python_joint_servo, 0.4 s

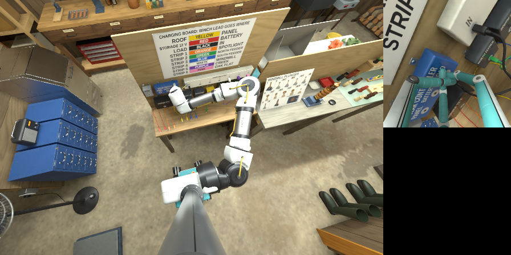R joints 114 29 -122 119 47 -68 -74, 684 -48 251, 73 -2 -68, -68 1 -73, 12, tips 0 15 189, -4 -5 195, 8 -15 189. Torso joints 428. Base. Camera 34 -21 1048, 37 -9 -93, -24 -97 0
arm.servo_j([1.985, 0.511, -2.133, 2.077, 0.825, -1.183, -1.297])
arm.gripper.move(0.012)
arm.move_thumb(0.000, 0.015, 0.189)
arm.move_index(-0.004, -0.005, 0.195)
arm.move_middle(0.008, -0.015, 0.189)
torso.move(0.428)
base.move(0.000, 0.000, 0.000)

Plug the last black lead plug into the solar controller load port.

arm.servo_j([1.987, 0.514, -2.133, 2.071, 0.830, -1.176, -1.307])
arm.gripper.move(0.020)
arm.move_thumb(0.000, -0.019, 0.199)
arm.move_index(0.015, 0.009, 0.199)
arm.move_middle(-0.016, 0.009, 0.199)
